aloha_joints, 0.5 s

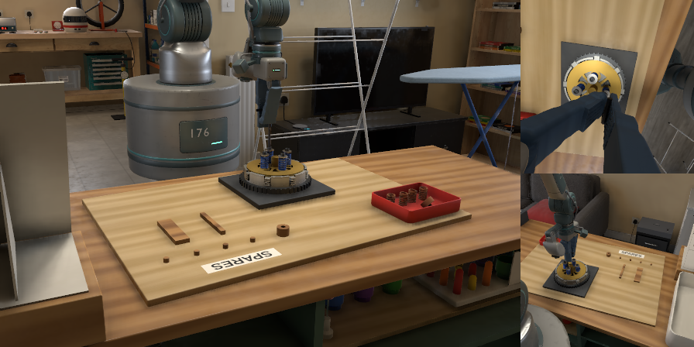R joints -3 25 127 -1 27 -77, 456 24 165, 2 -1 -100, -99 15 -2, 4. Torso joints 249. Base. Camera 1462 -563 431, -82 47 -32, 49 87 1
[-0.061, 0.437, 2.212, -0.020, 0.473, -1.338, 0.04, 0.249, 0.000, 0.000, 0.000]

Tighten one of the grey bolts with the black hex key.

[-0.078, 0.431, 2.224, -0.010, 0.476, -0.262, 0.00, 0.249, 0.000, 0.000, 0.000]
